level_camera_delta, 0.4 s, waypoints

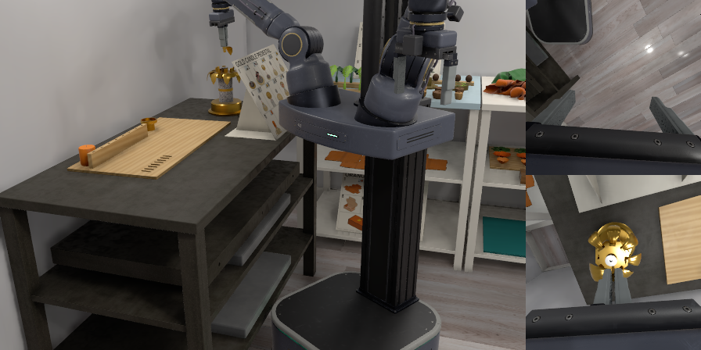R -158 301 2253, 3 100 6, -46 7 -88, 4. L 305 252 1102, 0 100 0, 54 0 -84, 110. Base. Camera 581, -1 35 94, 100 3 0

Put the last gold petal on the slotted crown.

R515547542495514503496 L500500500500500500500 B500500500
